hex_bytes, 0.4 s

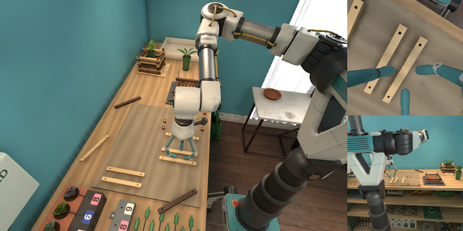R 47 650 422, 0 100 1, -17 1 -98, 38, tips 0 -25 200, 22 13 199, -22 13 199. Base. Camera 721, 2 71 70, 100 -3 0

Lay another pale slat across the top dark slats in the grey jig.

80381F886800800800C7C800800800800800800800800800800800800
